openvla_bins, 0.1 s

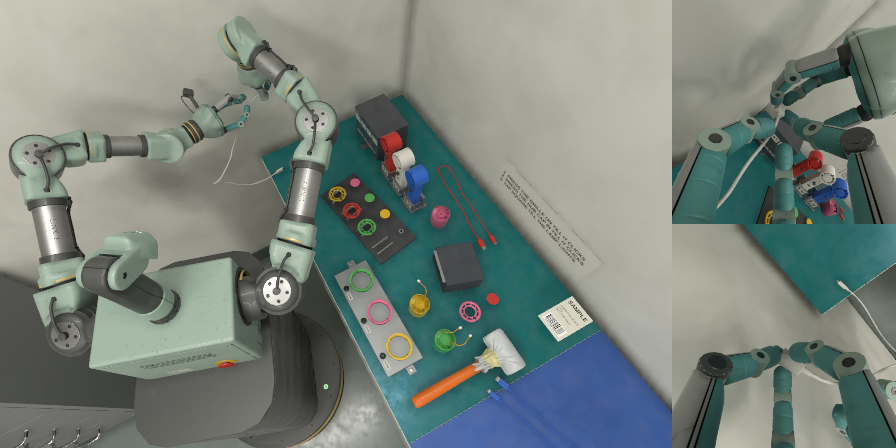R -212 -396 1101, 5 13 99, -73 68 -5, 12, tips 0 -12 144, 14 6 146, -13 6 146. L -270 -346 1074, 71 -60 38, 20 -36 -91, 20, tips 0 18 147, 16 -9 146, -15 -9 147. Base. Camera 1116, -8 -46 -88

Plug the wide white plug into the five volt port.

128 128 128 128 128 128 1 128 128 128 128 128 128 128 128 128 128 128 128 128 128 128 36 128 128 128 128 128 128 128 128 128 128 128 128
